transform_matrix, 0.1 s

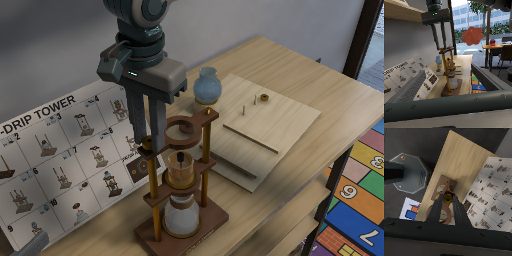R 553 135 1142, 0 0 -100, 99 13 0, 27. L 484 358 1112, 19 -98 -10, -98 -19 0, 128. Camera 189 480 1611, 46 -59 -67, -78 -62 1
right matrix: -0.127 0.992 0.001 0.553 0.992 0.127 0.003 0.135 0.003 0.001 -1.000 1.142; gripper: 0.027
left matrix: 0.016 -0.982 0.188 0.484 -0.102 -0.188 -0.977 0.358 0.995 -0.003 -0.104 1.112; gripper: 0.128

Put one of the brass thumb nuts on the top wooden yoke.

right matrix: 0.480 0.877 -0.007 0.553 0.877 -0.480 -0.002 0.135 -0.005 -0.005 -1.000 1.140; gripper: 0.000
left matrix: 0.017 -0.982 0.188 0.484 -0.103 -0.188 -0.977 0.358 0.995 -0.003 -0.105 1.112
